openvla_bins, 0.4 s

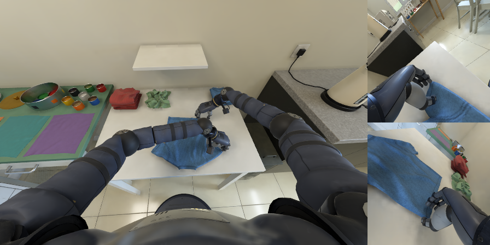R 127 -23 796, 0 61 79, -100 -2 2, 31, tips 15 24 125, 21 69 126, 4 70 125, -12 70 121, -27 73 109. L 190 145 670, 0 61 80, -100 0 0, 34, tips 15 -22 124, 21 -71 126, 4 -71 125, -12 -71 122, -27 -74 109. Base. Camera 652, 0 -60 -80

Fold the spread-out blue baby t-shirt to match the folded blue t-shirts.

128 136 137 128 128 128 83 128 128 128 128 128 128 128 128 128 128 128 128 128 128 128 128 137 137 128 128 128 88 128 128 128 128 128 128 128 128 128 128 128 128 128 128 128 128 128 128
